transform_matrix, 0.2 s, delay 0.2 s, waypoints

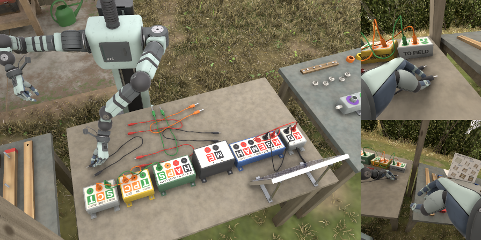R 350 -368 255, 5 53 -85, 99 -10 0, 14, tips 12 21 104, 13 58 105, 6 36 62, -8 34 55. L 591 -130 21, 36 -61 -71, -87 -50 -1, 2, tips 13 -28 105, 14 -49 106, 6 -37 54, -9 -35 49. Base. Camera 1229 255 1238, -58 3 -81, 6 100 0
right matrix: 0.088 0.995 0.052 0.350 0.844 -0.102 0.527 -0.368 0.529 -0.002 -0.848 0.255; gripper: 0.014; thumb: 0.012 0.021 0.104; index: 0.013 0.058 0.105; middle: 0.006 0.036 0.062; ring: -0.008 0.034 0.055
left matrix: 0.353 -0.865 0.355 0.591 -0.619 -0.501 -0.605 -0.130 0.702 -0.006 -0.712 0.021; gripper: 0.002; thumb: 0.013 -0.028 0.105; index: 0.014 -0.049 0.106; middle: 0.006 -0.037 0.054; ring: -0.009 -0.035 0.049
base: 0.000 0.000 0.000

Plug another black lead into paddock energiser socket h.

right matrix: 0.088 0.995 0.052 0.349 0.844 -0.102 0.527 -0.368 0.529 -0.002 -0.848 0.254; gripper: 0.015; middle: 0.005 0.036 0.062
left matrix: 0.259 -0.906 0.334 0.582 -0.558 -0.423 -0.714 -0.119 0.788 -0.001 -0.615 0.121; gripper: 0.000; thumb: 0.014 -0.040 0.101; index: 0.015 -0.037 0.102; middle: 0.006 -0.038 0.053; ring: -0.009 -0.036 0.047
